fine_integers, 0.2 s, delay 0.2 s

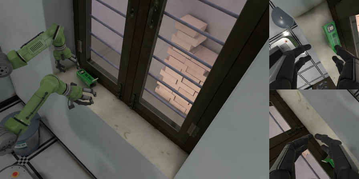R 575 -205 127, 66 -33 -67, -39 61 -69, 3, tips 18 -10 147, 18 10 147, -18 28 147, -18 -28 147. L 617 56 155, 14 -4 -99, 86 -50 14, 64, tips 18 64 146, 18 -16 146, -18 -16 146, -18 64 146. Camera 41 -814 1069, 59 38 -71, 66 -74 15
57461,-20497,12672,-8729,22962,-8074,306,1842,-950,14652,1842,956,14700,-1842,2817,14676,-1842,-2819,14676,61674,5623,15456,26241,15139,1529,6418,1842,6404,14614,1842,-1614,14642,-1842,-1613,14642,-1842,6396,14634

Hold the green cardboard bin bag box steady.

58697,-16364,10054,-10518,19720,-9679,291,1842,-937,14697,1842,928,14689,-1842,2879,14701,-1842,-2879,14701,66154,5601,11663,23464,18631,1988,6407,1842,6360,14616,1842,-1662,14617,-1842,-1662,14617,-1842,6392,14630
